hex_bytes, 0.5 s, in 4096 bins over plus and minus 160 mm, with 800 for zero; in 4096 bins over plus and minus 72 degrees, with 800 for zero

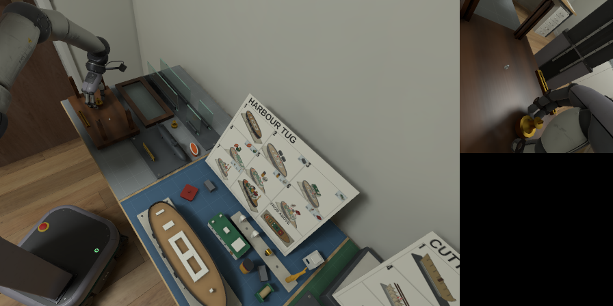R -406 724 725, 0 100 0, -32 0 -95, 37, tips 13 15 105, 20 64 106, 5 64 106, -8 34 55. Base. Camera 1565, 12 80 59, 99 -15 0

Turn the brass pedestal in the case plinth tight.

800800800800800800EAF7FF8718017FF7647FE800765801800800800800800800
